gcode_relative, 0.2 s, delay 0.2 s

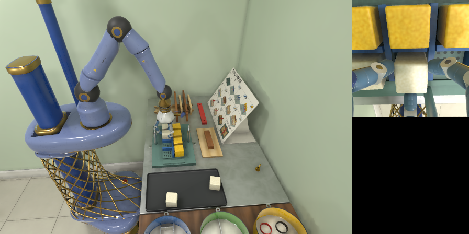R 419 -26 73, -1 1 -100, -54 -84 0, 45, tips 0 -30 146, 28 16 146, -26 15 146. Base. Camera 420 -879 817, 5 80 -60, 100 -8 -2

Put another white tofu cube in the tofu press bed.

G91 G1 X-0.1 Y0.0 Z-1.0 A0.0 B0.0 C0.0 S44.7
M100 (thumb) 0.0 -5.0 1.1
M100 (index) 5.5 2.6 1.2
M100 (middle) -6.1 3.0 1.9
